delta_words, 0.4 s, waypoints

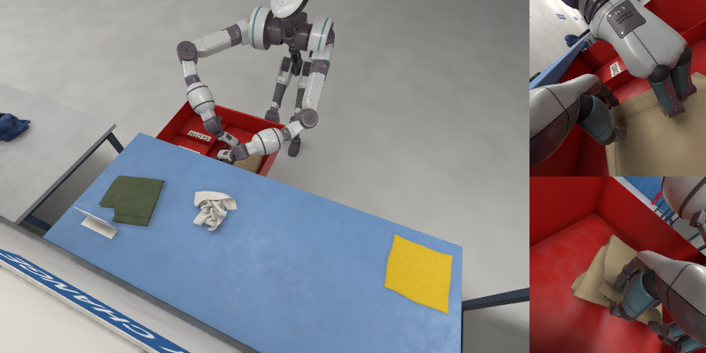R -246 1358 1094, -12 99 5, 93 13 -34, 35, tips 21 30 153, 30 86 155, 6 86 154. L -277 1360 981, -11 99 4, 94 12 -33, 37, tips 21 -29 153, 30 -87 154, 6 -87 155. Base. Camera 2011, -1 84 54, 100 2 0

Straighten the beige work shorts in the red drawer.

R left 5 up 1 away 2 tipaway 0 open 6t500496500i500503500m500503500 L left 5 up 1 away 2 open 6t500503500i500497500m500496500 B500500500
